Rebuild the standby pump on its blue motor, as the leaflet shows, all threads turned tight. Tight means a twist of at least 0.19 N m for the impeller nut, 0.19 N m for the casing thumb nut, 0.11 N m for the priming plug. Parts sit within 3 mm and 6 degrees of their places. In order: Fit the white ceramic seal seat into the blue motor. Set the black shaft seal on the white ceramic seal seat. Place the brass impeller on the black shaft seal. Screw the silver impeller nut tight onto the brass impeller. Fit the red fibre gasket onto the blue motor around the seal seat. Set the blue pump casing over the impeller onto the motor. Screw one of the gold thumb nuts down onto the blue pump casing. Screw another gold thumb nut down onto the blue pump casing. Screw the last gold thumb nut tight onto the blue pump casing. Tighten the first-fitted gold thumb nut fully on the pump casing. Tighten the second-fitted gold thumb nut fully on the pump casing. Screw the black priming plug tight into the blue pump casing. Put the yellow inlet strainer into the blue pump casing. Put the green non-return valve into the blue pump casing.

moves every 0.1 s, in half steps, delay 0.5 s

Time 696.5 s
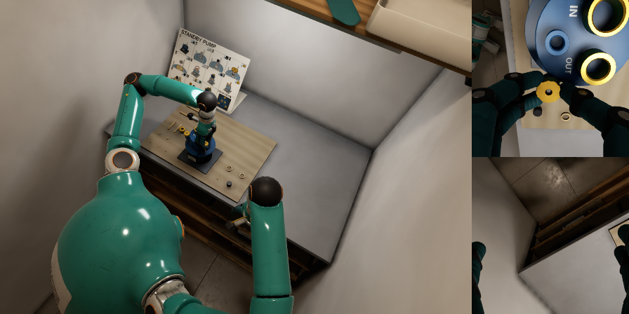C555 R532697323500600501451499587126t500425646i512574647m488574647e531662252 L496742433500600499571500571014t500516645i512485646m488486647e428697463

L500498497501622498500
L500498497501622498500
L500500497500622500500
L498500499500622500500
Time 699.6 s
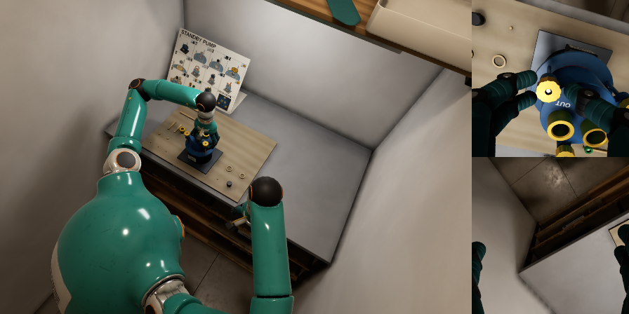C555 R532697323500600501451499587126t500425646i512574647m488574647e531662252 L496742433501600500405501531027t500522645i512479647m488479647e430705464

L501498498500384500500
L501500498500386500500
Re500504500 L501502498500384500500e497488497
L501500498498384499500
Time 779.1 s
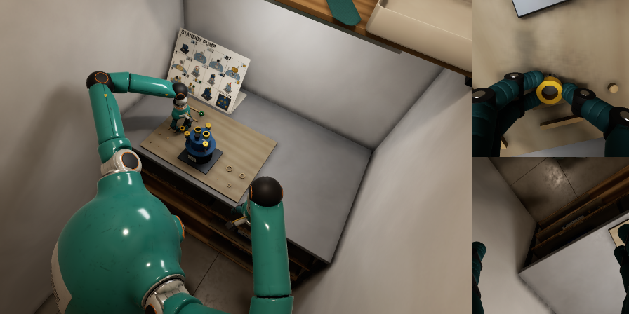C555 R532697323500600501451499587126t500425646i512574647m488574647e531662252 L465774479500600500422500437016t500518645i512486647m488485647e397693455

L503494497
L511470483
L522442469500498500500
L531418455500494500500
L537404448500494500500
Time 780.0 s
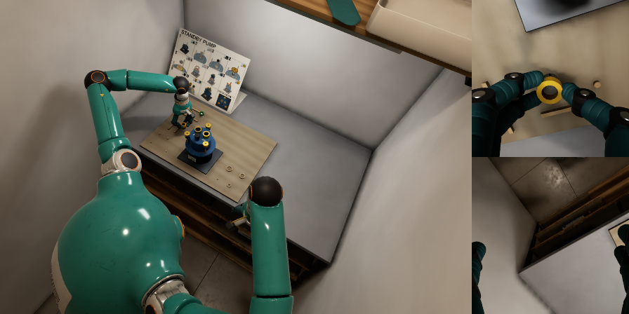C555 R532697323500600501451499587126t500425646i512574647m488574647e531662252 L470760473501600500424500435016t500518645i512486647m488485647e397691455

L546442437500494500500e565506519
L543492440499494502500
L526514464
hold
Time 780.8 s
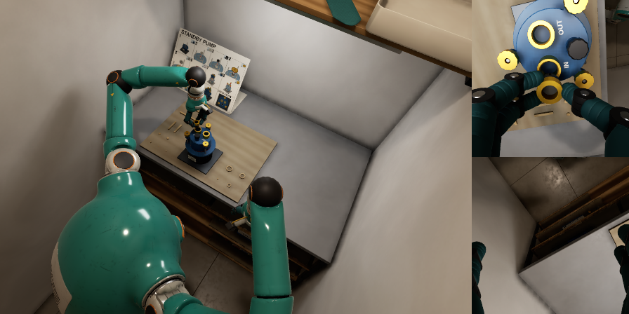C555 R532697323500600501451499587126t500425646i512574647m488574647e531662252 L486732450500600499429500429016t500518645i512486647m488485647e415695461

L505512504
L504516501
L503518500
L500522500
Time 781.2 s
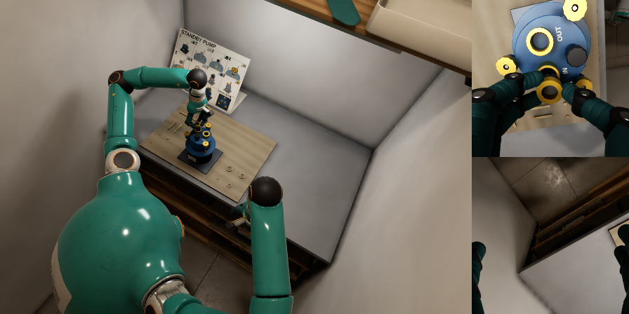C555 R532697323500600501451499587126t500425646i512574647m488574647e531662252 L486732450500600500429500429016t500518645i512486647m488485647e415695461

L500522500
L500514500
hold
hold
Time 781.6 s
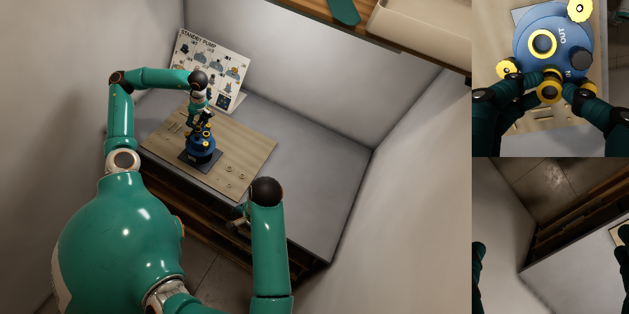C555 R532697323500600501451499587126t500425646i512574647m488574647e531662252 L487735451500600499429500429016t500518645i512486647m488485647e415695461

Lt500490496i500508497m500508497
Lt500497499i500503499m500503499
Lt500501500i500499500m500499500
Lt500502500i500498500m500498500
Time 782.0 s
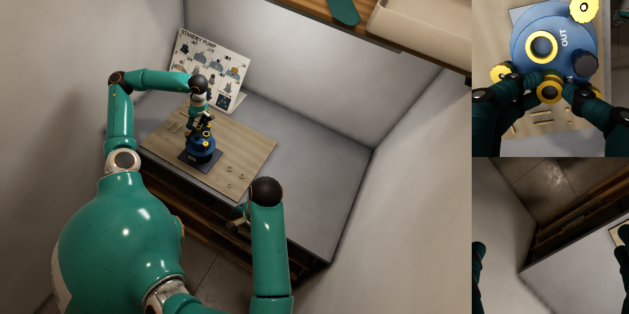C555 R532697323500600501451499587126t500425646i512574647m488574647e531662252 L487738451500600500429500429016t500518645i512486647m488485647e414696461

Lt500503500i500497500m500497500
Lt500504500i500496500m500496500
Lt500505500i500492500m500493500
Lt500502500i500494500
Lt500501500
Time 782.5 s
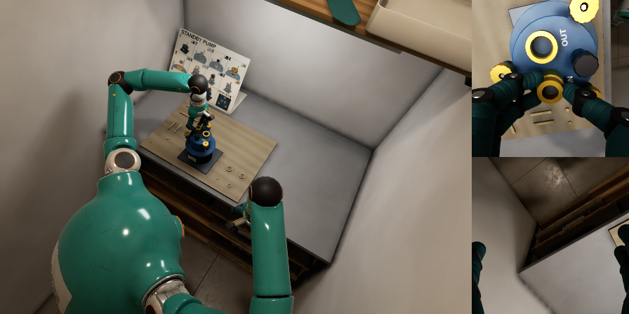C555 R532697323500600501451499587126t500425646i512574647m488574647e531662252 L487738451500600500429500429018t500520645i512485647m488484647e414696461

hold
L500498500
L500480500
L500464500
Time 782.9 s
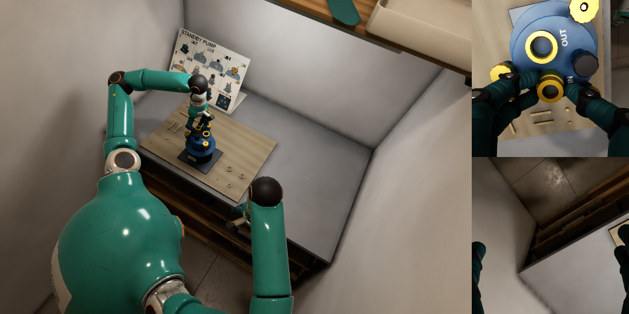C555 R532697323500600501451499587126t500425646i512574647m488574647e531662252 L487738451500600500429500429029t500525645i512479647m488479647e414696461

L500472500
hold
hold
hold
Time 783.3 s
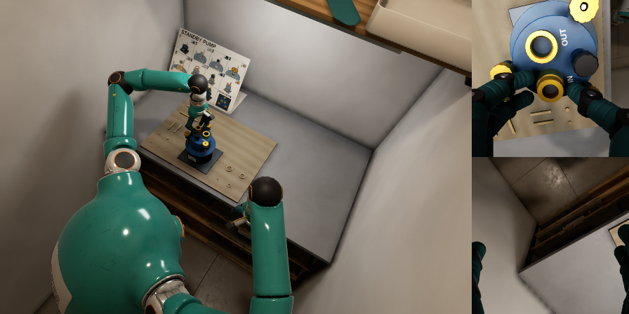C555 R532697323500600501451499587126t500425646i512574647m488574647e531662252 L487737451500600499429500429032t500525645i512476647m488476647e415696461

hold
L500488528500464500500t500502500i500498500m500499500
L502480558500426500500
L501498575500406500500t500501500
L500526580500400500500
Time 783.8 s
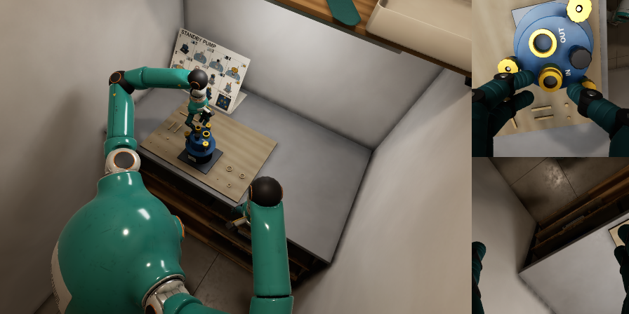C555 R532697323500600501451499587126t500425646i512574647m488574647e531662252 L487733451500600499429500429032t500525645i512476647m488476647e415695461

L500548582500398500500
L502560584500396500500
L502568584500396500500e505510504
L502568584500396500500e507510503
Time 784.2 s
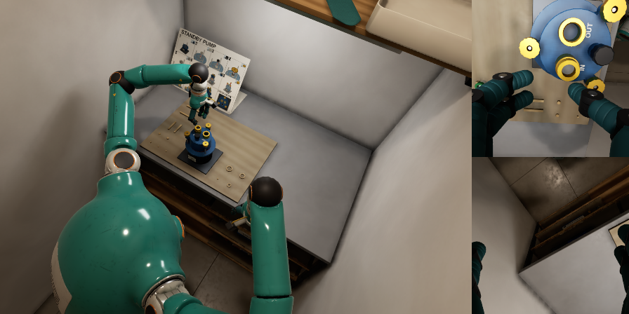C555 R532697323500600501451499587126t500425646i512574647m488574647e531662252 L487731459500600499458500409034t500527645i512475647m488475647e416695461

L502568584500396500500
L500568582502396501500
L500566582502396501500
L502566581502400501500
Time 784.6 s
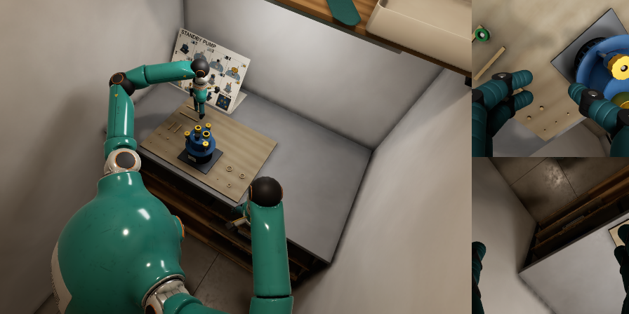C555 R532697323500600501451499587126t500425646i512574647m488574647e531662252 L487744479500600499542499409035t500527645i512475647m488475647e415698462

L503556569501414498500
L503544554501434498500
L500524528503462500500
L501508508
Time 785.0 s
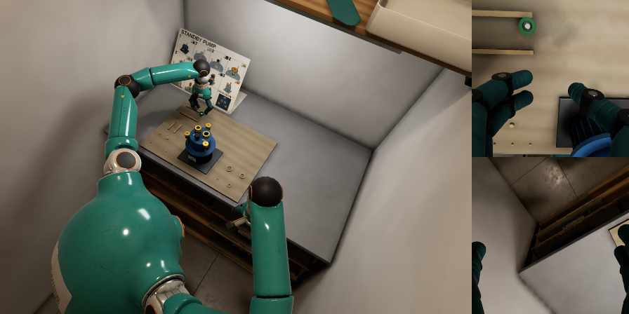C555 R532697323500600501451499587126t500425646i512574647m488574647e531662252 L487759497500600499593500464035t500527645i512475647m488475647e420703464

hold
L500498500
L500502500
L500522500
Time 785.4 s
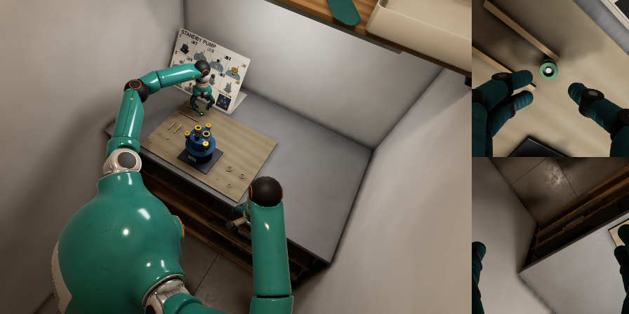C555 R532697323500600501451499587126t500425646i512574647m488574647e531662252 L487768508500600499599500513035t500527645i512475647m488475647e426708465

L498542499
L501544498
L501534498
L500520500
hold
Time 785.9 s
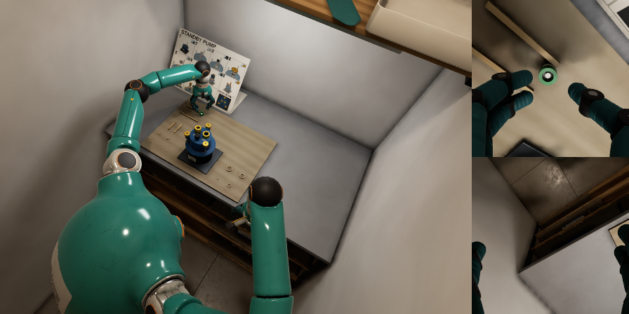C555 R532697323500600501451499587126t500425646i512574647m488574647e531662252 L487769508501600500599499514035t500527645i512475647m488475647e426708465

hold
Lt500496500i500505500m500505500
Lt500495500m500506500
Lt500495500i500506500
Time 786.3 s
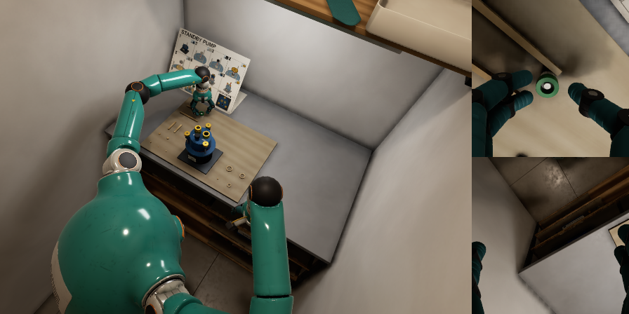C555 R532697323500600501451499587126t500425646i512574647m488574647e531662252 L487777508500600500599500514035t500527645i512475647m488475647e426711465

Lt500495500i500506500m500506500
Lt500495500i500506500m500506500
Lt500495500i500506500m500506500
Lt500495500i500506500m500506500
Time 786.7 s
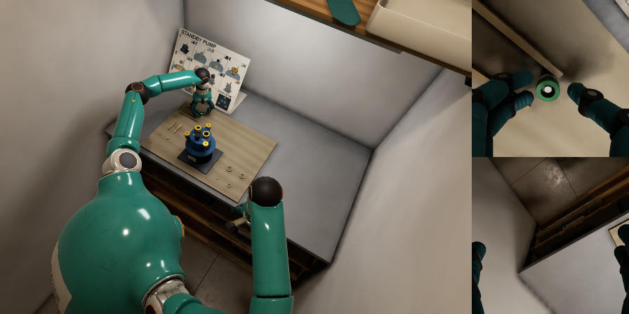C555 R532697323500600501451499587126t500425646i512574647m488574647e531662252 L487778508501600500599499514029t500524645i512478647m488478647e426711465

Lt500499499i500501499m500502499
Lt500495498i500504498m500505498
Lt500489495i500508496m500508496
L500498500t500486494i500510496m500510496
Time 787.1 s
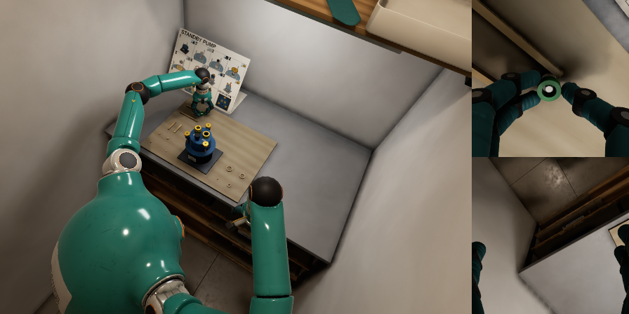C555 R532697323500600501451499587126t500425646i512574647m488574647e531662252 L487777508501600500599499514018t500519645i512483647m488484647e426711465

L500492500t500487495
L500482500
L500472500
L500466500
L498476499
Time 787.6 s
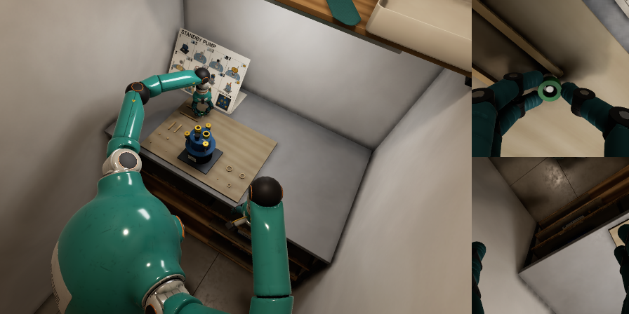C555 R532697323500600501451499587126t500425646i512574647m488574647e531662252 L487777508501600500599499514015t500517645i512485646m488486647e426711465

hold
L500500500
hold
L501496496499496502500
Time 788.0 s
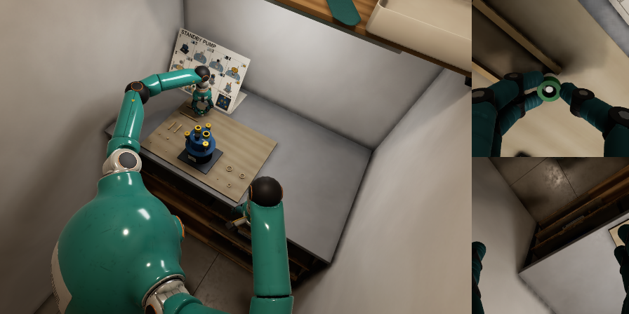C555 R532697323500600501451499587126t500425646i512574647m488574647e531662252 L487773508501600500599499513014t500517645i512485646m488486647e426709465

L503478477499482502500
L506458454500466500500
L505438433500450500500
L508424419499440502500
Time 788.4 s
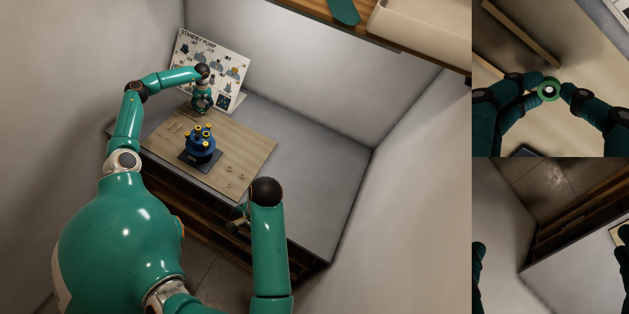C555 R532697323500600501451499587126t500425646i512574647m488574647e531662252 L487771508501600500599499514014t500517645i512485646m488486647e426709465

L511418414497434500500
L511420414497434500500e486466492
L509420415499434502500
L509420415499434502500
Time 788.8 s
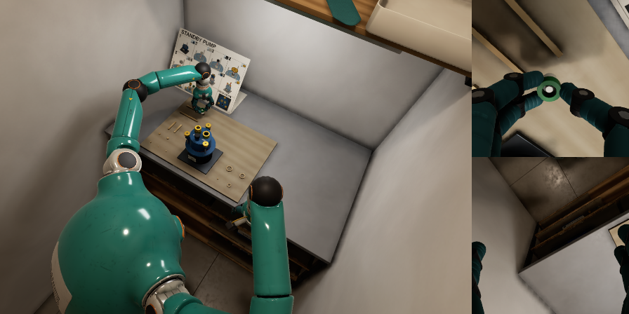C555 R532697323500600501451499587126t500425646i512574647m488574647e531662252 L488765502500600500595500531014t500517645i512485646m488486647e422705464

L509420412497434500500
L510424411497432500500
L514442403499426502500
L514468396499420502500
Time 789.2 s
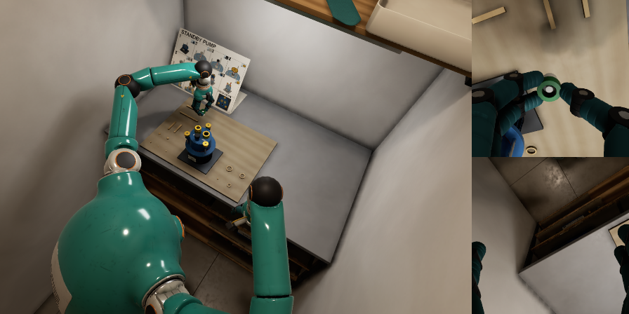C555 R532697323500600501451499587126t500425646i512574647m488574647e531662252 L490747483501600500570500571014t500517645i512485646m488486647e418698462

L513502408499428502500
L509524428497444500500
L505524458497468500500
hold
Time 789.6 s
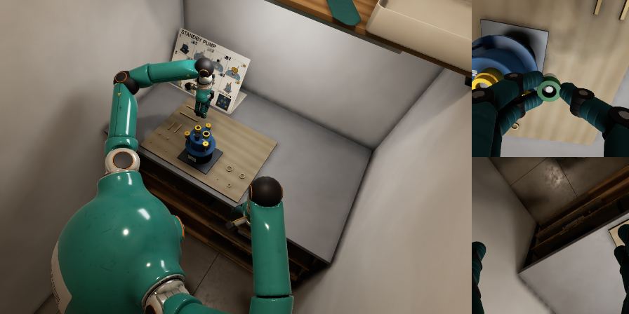C555 R532697323500600501451499587126t500425646i512574647m488574647e531662252 L493731464501600500527500596014t500517645i512485646m488486647e421694462

hold
hold
hold
L502506501
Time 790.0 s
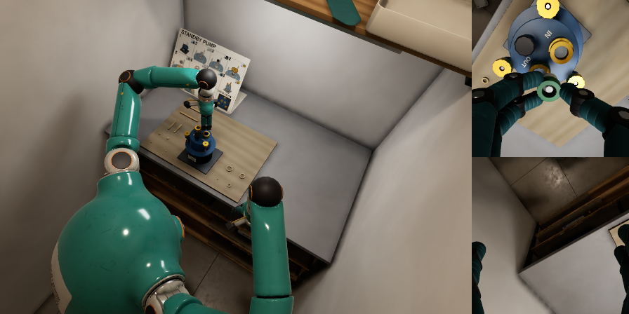C555 R532697323500600501451499587126t500425646i512574647m488574647e531662252 L495731446500600500481500598014t500517645i512485646m488486647e425694462

L504512501
L504516501
L503518500
L500522500
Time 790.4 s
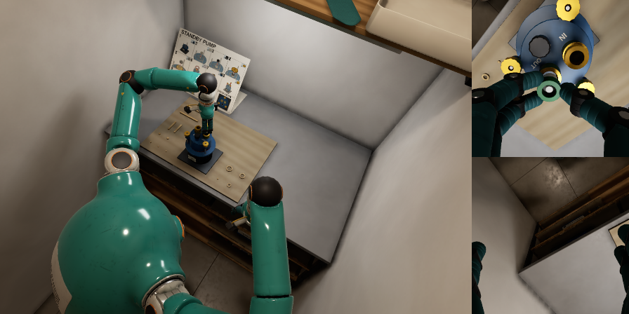C555 R532697323500600501451499587126t500425646i512574647m488574647e531662252 L495732446500600500479500598014t500517645i512485646m488486647e425694462

L500524500
L500516500
hold
hold
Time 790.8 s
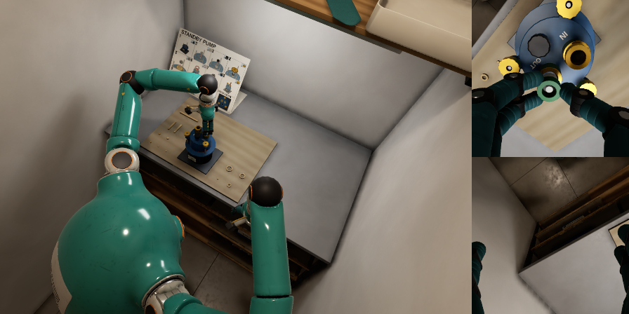C555 R532697323500600501451499587126t500425646i512574647m488574647e531662252 L496734446500600500479500598014t500517645i512485646m488486647e425695462

Lt500491497i500507498m500507498
Lt500497499i500502499m500502499
Lt500501500i500499500m500499500
Lt500502500i500498500m500498500
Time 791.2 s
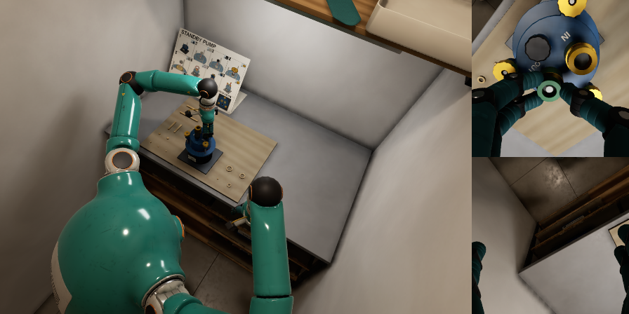C555 R532697323500600501451499587126t500425646i512574647m488574647e531662252 L496738446501600500479501598014t500517645i512485646m488486646e424696462

Lt500503500i500496500m500496501
Lt500503500i500495500m500495501
Lt500505500i500494500m500490501
Li500495500m500488501
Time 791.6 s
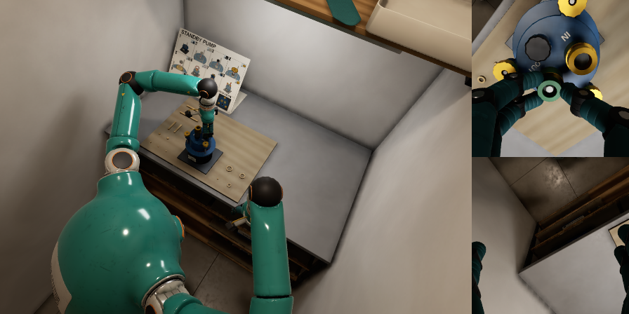C555 R532697323500600501451499587126t500425646i512574647m488574647e531662252 L496738446501600500479501598015t500518645i512485646m488486646e424696462

Lt500502500m500493500
Lm500498500
L500496500m500501500
L500480500
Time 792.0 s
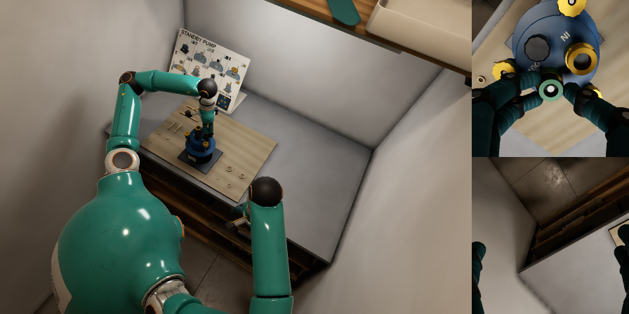C555 R532697323500600501451499587126t500425646i512574647m488574647e531662252 L496738446501600500479501598022t500522645i512481646m488484646e424696462

L500466500
L500474500
hold
hold
